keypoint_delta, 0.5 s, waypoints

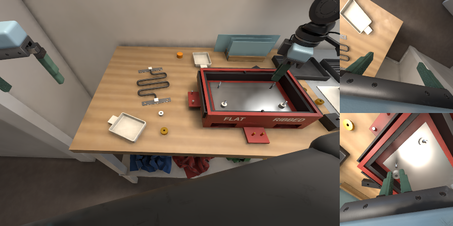R 379 322 387, 0 100 0, -51 0 -86, 17. L -336 230 254, -1 100 0, -97 -1 -24, 110. Base. Head -14 55. Camera 422, 0 82 57, 100 0 0

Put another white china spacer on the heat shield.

R507508492492500487509501516 L500500500
